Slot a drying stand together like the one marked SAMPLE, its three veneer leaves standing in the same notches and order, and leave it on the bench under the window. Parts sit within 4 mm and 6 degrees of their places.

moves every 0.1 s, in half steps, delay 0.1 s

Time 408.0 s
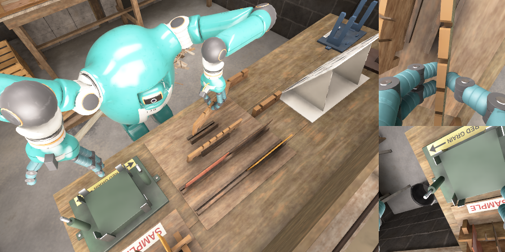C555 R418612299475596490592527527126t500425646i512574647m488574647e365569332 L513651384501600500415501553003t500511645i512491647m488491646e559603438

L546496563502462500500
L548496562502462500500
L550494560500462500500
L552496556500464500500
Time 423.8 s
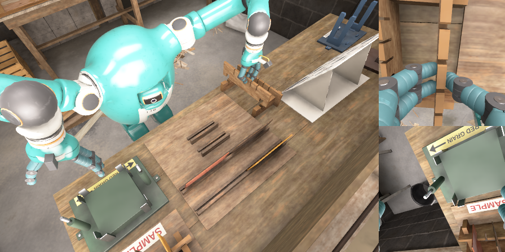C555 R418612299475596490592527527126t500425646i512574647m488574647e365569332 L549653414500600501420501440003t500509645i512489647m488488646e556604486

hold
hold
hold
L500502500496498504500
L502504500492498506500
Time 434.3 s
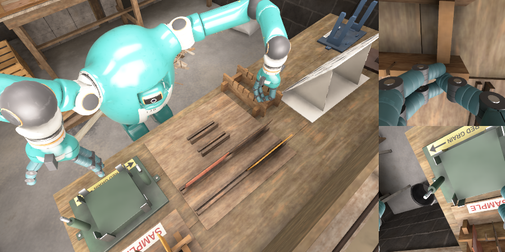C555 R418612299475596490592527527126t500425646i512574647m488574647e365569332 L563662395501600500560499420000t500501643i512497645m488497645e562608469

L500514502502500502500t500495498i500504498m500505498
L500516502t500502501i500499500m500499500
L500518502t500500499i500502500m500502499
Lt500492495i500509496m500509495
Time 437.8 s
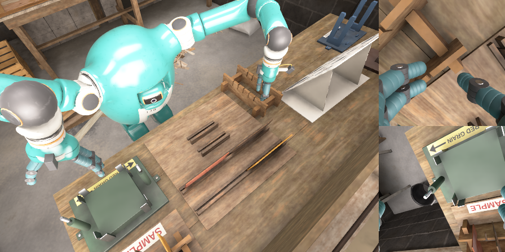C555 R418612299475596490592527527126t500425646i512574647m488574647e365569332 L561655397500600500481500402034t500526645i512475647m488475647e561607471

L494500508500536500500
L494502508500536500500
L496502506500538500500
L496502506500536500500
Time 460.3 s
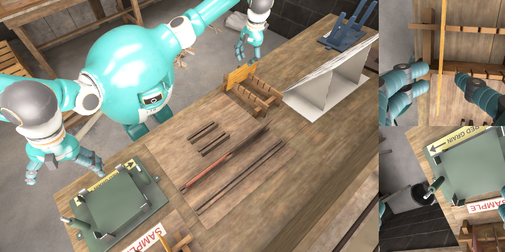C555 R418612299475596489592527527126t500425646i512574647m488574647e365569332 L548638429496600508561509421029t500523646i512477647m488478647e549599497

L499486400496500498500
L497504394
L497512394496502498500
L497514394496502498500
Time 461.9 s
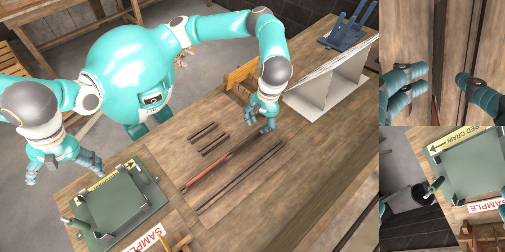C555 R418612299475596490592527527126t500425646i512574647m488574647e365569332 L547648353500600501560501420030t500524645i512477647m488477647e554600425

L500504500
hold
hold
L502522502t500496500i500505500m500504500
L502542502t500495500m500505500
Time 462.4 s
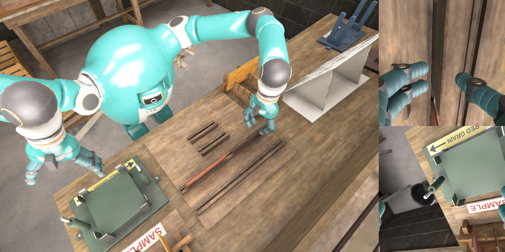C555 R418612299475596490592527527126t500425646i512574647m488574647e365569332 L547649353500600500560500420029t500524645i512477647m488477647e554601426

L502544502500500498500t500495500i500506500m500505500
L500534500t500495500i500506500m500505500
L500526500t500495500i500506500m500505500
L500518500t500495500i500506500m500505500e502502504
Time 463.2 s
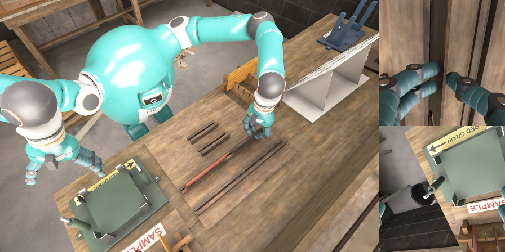C555 R418612299475596490592527527126t500425646i512574647m488574647e365569332 L548660353501600501560500420004t500511645i512490647m488489647e555605426

Lt500495500m500505500
Lt500496499i500506498m500503499
Lt500489494i500513495m500509495
Lt500482489i500518492m500516492
L500496500t500480488i500519491m500517491
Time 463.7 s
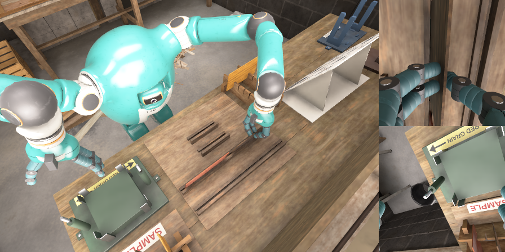C555 R418612299475596490592527527126t500425646i512574647m488574647e365569332 L548660353501600501560500420000t500508645i512492647m488492647e555605426

L500478498t500480488
L500458498
L500440504
L502430514502500502500
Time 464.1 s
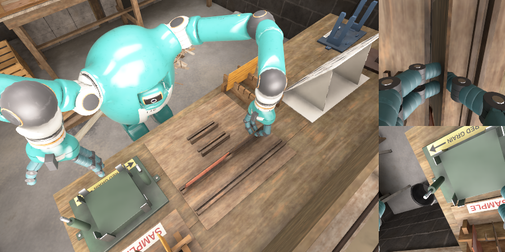C555 R418612299475596490592527527126t500425646i512574647m488574647e365569332 L548654353501600501560500420000t500507645i512493646m488492646e554601426

L507432540
L512444568504500502500
L515460589
L515474597504500502500
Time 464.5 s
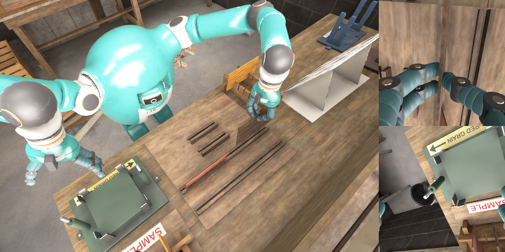C555 R418612299475596490592527527126t500425646i512574647m488574647e365569332 L549641364500600502560502420000t500506644i512493647m488492646e557596437

L517486601504500502500
L517492601506498504500e509492592
L517494599e503494590
L517492599504500502500
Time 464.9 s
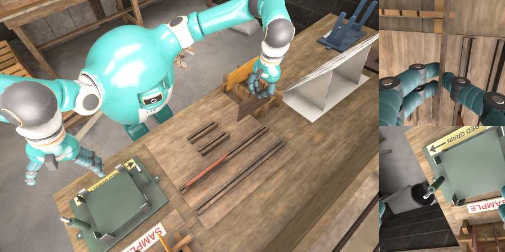C555 R418612299475596490592527527126t500425646i512574647m488574647e365569332 L553638385498600505561505421000t500506644i512493647m488492646e559595458

L517494599506500502500
L517494597
L515498591504500502500
L513500580504500502500
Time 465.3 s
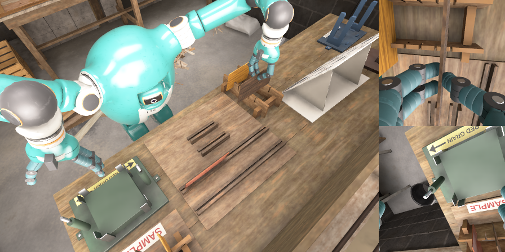C555 R418612299475596490592527527126t500425646i512574647m488574647e365569332 L556637407497600507560507421000t500506644i512493647m488492646e557596477

L510508564504500502500
L508516548
L505520526
L504520510502498500500
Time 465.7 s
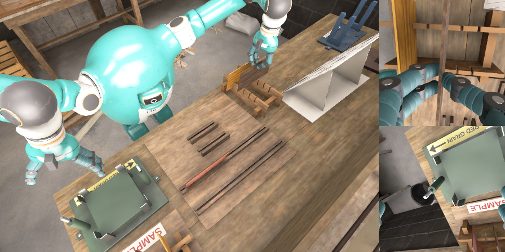C555 R418612299475596490592527527126t500425646i512574647m488574647e365569332 L558639420496600509560510421000t500506644i512493647m488492646e554598487

hold
L500504498
hold
hold
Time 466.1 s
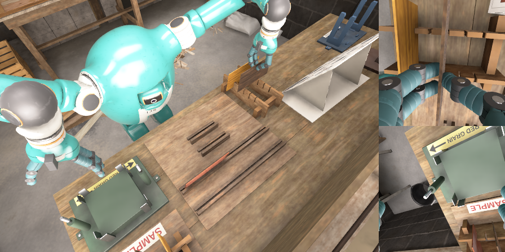C555 R418612299475596490592527527126t500425646i512574647m488574647e365569332 L558641420496599510561510421000t500506644i512493647m488492646e555599487

L500502500
L500504500500500498500
L498508502498500496500
L498510502
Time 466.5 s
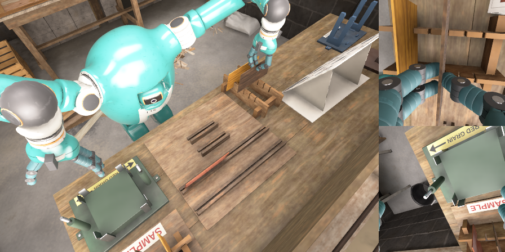C555 R418612299475596490592527527126t500425646i512574647m488574647e365569332 L558642420497600509561509421000t500506644i512493647m488492646e554599487

L500512500
L502512500
L500512500
L500512500
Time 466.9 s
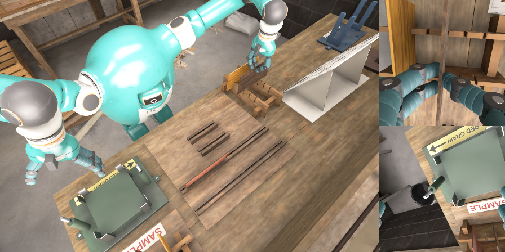C555 R418612299475596490592527527126t500425646i512574647m488574647e365569332 L558644420497600509561508421000t500506644i512493647m488492646e554599488

L500510500
L500510500t500482490i500519491m500517492
L500512500
L500512500
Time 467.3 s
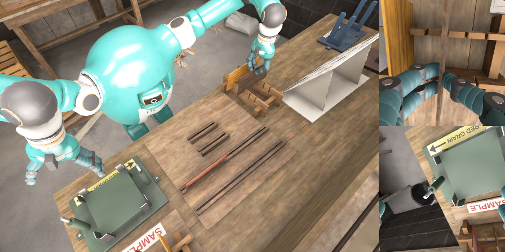C555 R418612299475596490592527527126t500425646i512574647m488574647e365569332 L558647420497600509561508421000t500506644i512493647m488492646e554600488

L500510502
L500510500
L500512500
L500512500
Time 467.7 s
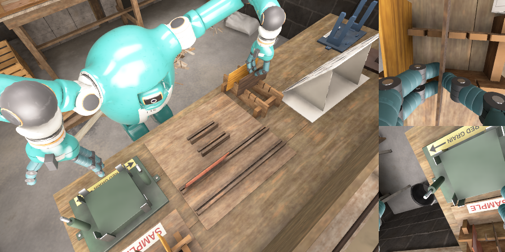C555 R418612299475596490592527527126t500425646i512574647m488574647e365569332 L558650420497600509561508421000t500506644i512493647m488492646e554600489

L500510500
L500508500
L500506500
hold
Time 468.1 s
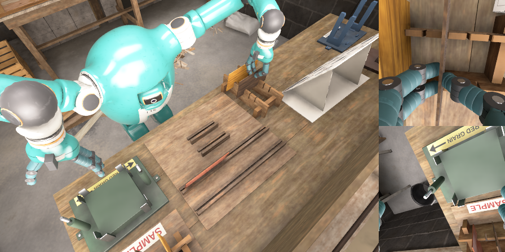C555 R418612299475596490592527527126t500425646i512574647m488574647e365569332 L558651420498600509561508421000t500507644i512492647m488492646e554601489

hold
L500502500t500488494i500513495m500512495
L500500500t500497499i500503499m500503499
Lt500501500i500499500m500499500
L500500500t500502500i500498500m500498500
L500498500t500503500i500497500m500497500
L500492500t500505500i500494500m500495500
L500482500t500514500i500486499m500487500
L498472498i500488499m500489500
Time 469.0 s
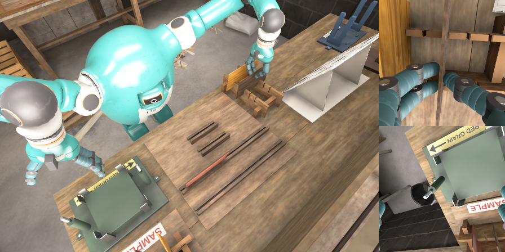C555 R418612299475596490592527527126t500425646i512574647m488574647e365569332 L558650420497600509561509421008t500512645i512487647m488487647e554600489

L496462494e500488492
L494458488t500504501i500497500e503486484
L481464465e509484464
L466474441500500500500
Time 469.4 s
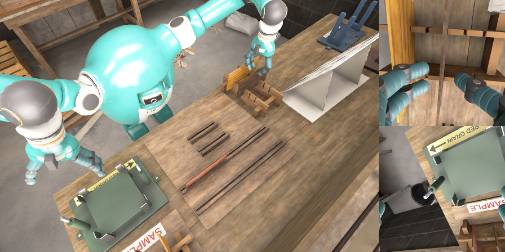C555 R418612299475596490592527527126t500425646i512574647m488574647e365569332 L557642418497600509561508421029t500524645i512477646m488478647e555598484

L456484421498500498500
L451492410
L449496408498500500500
L449498408496500500500e503486408
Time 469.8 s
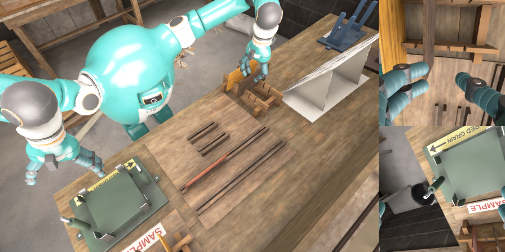C555 R418612299475596490592527527126t500425646i512574647m488574647e365569332 L549639403499600508561507421030t500524646i512477646m488477647e558596471

L449498408e497486408
L449498408496502500500e491488406
L449498406e485490405
L449500408
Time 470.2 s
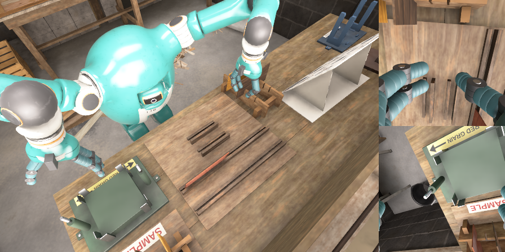C555 R418612299475596489592527527126t500425646i512574647m488574647e365569332 L537638381499600506561505421030t500524646i512477646m488477647e557593445

L449498408496500500500
L449498406
L449500408496500498500
L449500408
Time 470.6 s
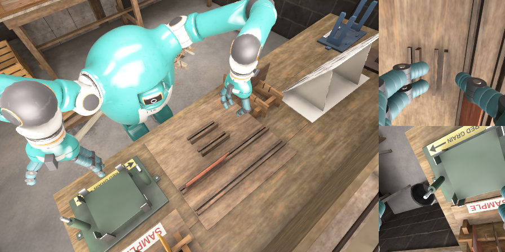C555 R418612299475596489592527527126t500425646i512574647m488574647e365569332 L527638363499600504560504420030t500524646i512477646m488477647e552592429

L449498408496502500500
L449500408496502500500
L449502408
L451506410496500498500
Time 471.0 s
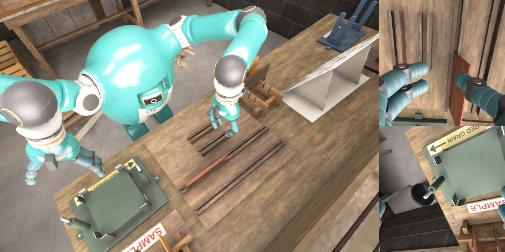C555 R418612299475596489592527527126t500425646i512574647m488574647e365569332 L516637343499600503560503420030t500524646i512477646m488477647e541592410

L455516417
L462528429
L474536451
L485542472496502500500
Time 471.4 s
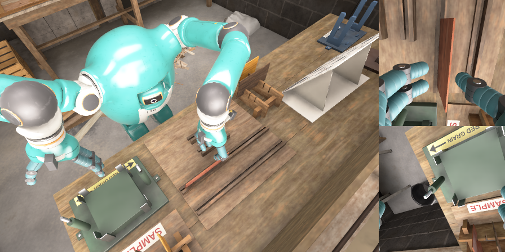C555 R418612299475596490592527527126t500425646i512574647m488574647e365569332 L505642323500600502560501420030t500524646i512477646m488477647e523596393

L494538488
L498528496
L500514500
hold
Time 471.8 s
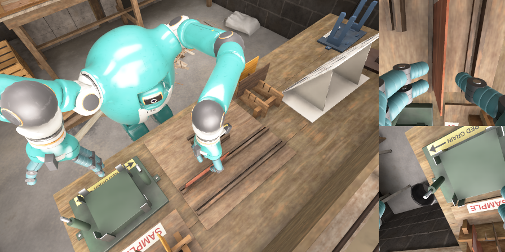C555 R418612299475596490592527527126t500425646i512574647m488574647e365569332 L504648321500600500559500419030t500524646i512477646m488477647e523599392

L500500500
hold
L500502500t500495500i500504500m500504500
L500518500t500494500i500505500m500505500
L502536500500498498500t500494500m500505500
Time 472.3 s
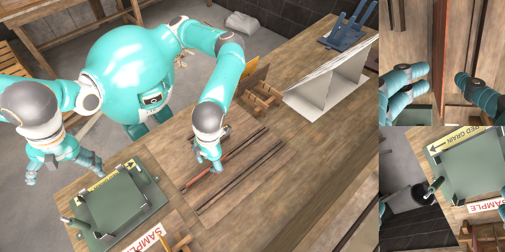C555 R418612299475596490592527527126t500425646i512574647m488574647e365569332 L504651321500600500559500419023t500520646i512480646m488480647e524600392

L502542500t500494500i500505500m500505500
L500534500t500494500i500505500m500505500
L500526500t500494500i500505500m500505500
L500518500t500494500i500505500m500505500
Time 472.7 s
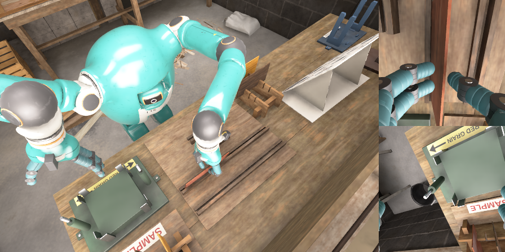C555 R418612299475596490592527527126t500425646i512574647m488574647e365569332 L504658321501600500560500420011t500513646i512485647m488486647e525604392

L500512500t500494500i500505500m500505500
Lt500494500i500505500m500505500
L498502500i500505500m500505500
Lt500499500i500505500m500501500
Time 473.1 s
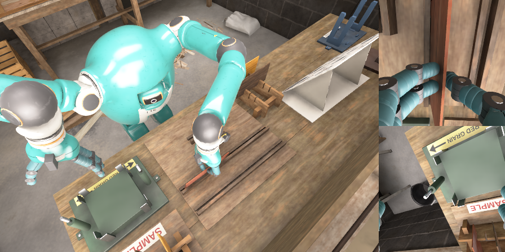C555 R418612299475596490592527527126t500425646i512574647m488574647e365569332 L504660321501600500560499420001t500508647i512490647m488490647e526605391

Lt500491495i500506497m500506497
Lt500482490i500511494m500512494
Lt500476486i500515492m500517492
L502500500t500478487i500516492
hold
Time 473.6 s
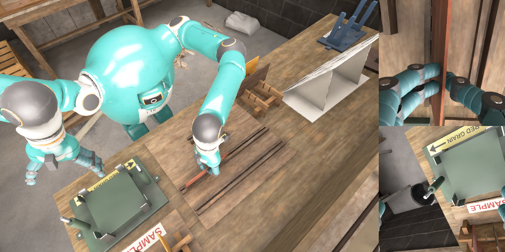C555 R418612299475596490592527527126t500425646i512574647m488574647e365569332 L504660321501600500560500420000t500506645i512491646m488491646e526605391

Lt500479488m500517492
hold
L502500500
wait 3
L502476498
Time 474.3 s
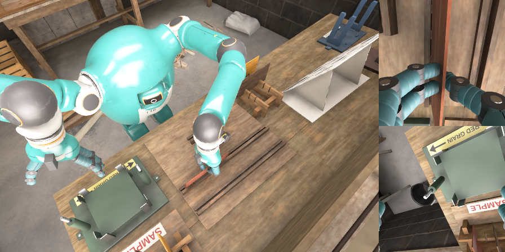C555 R418612299475596490592527527126t500425646i512574647m488574647e365569332 L504660321501600500560500420000t500506645i512491646m488491646e526605392

L504452502
L511438516500500500500e505462516
L525440535502500500500e523460531
L544454559
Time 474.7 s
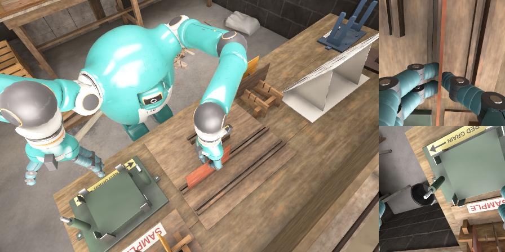C555 R418612299475596490592527527126t500425646i512574647m488574647e365569332 L507648324501600501560500420000t500505645i512491646m488491646e528598395

L560472580504500502500
L567480588
L567484588
L565486590504498500500
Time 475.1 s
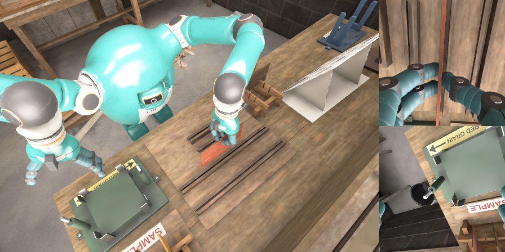C555 R418612299475596490592527527126t500425646i512574647m488574647e365569332 L521643343500600502560501420000t500505645i512491646m488491646e543594412

L565488590
L567488590504500502500
L569488590504500502500
L567488590e531494589
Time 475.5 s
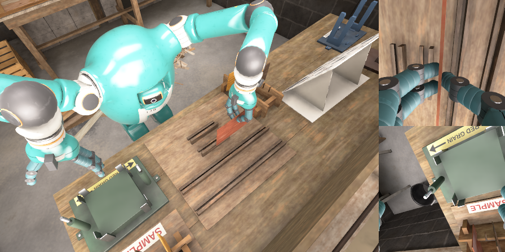C555 R418612299475596490592527527126t500425646i512574647m488574647e365569332 L535641362499600504561503420000t500505645i512491646m488491646e554594431

L565488588504498500500
L567486588
L567488588504500502500
L567488590504500502500
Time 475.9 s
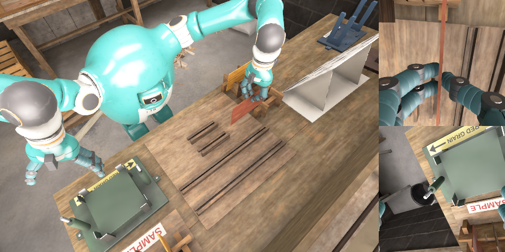C555 R418612299475596490592527527126t500425646i512574647m488574647e365569332 L549638382499600506561505421000t500505645i512491646m488491646e559594451

L567490588504500500500
L563492584504498500500
L558494578
L548502564
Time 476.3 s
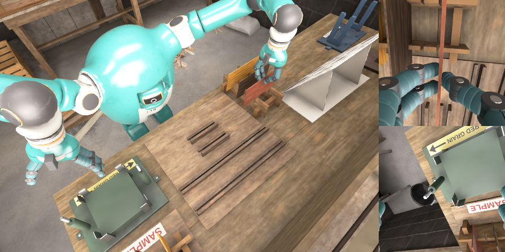C555 R418612299475596490592527527126t500425646i512574647m488574647e365569332 L561636398498600508562507422000t500505645i512491646m488491646e559596464

L538510549502500500500e493500542
L521520529e495500524
L508522512502500498500
hold
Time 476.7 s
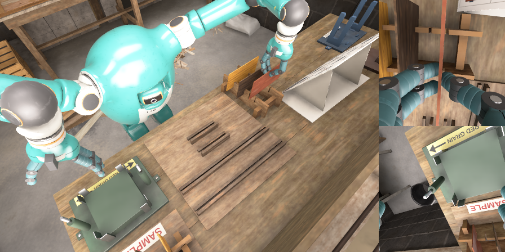C555 R418612299475596490592527527126t500425646i512574647m488574647e365569332 L568640408498600509562508422000t500505645i512491646m488491646e558597474

L500504500
hold
hold
Lt500481489
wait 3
L498502498496500502500
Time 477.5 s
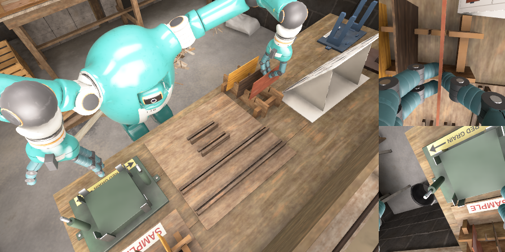C555 R418612299475596490592527527126t500425646i512574647m488574647e365569332 L568640408498600509562508422000t500505645i512491646m488491646e558597474

L498506498490502502500
L500510500490502500500
L500512502494502500500
L500512500
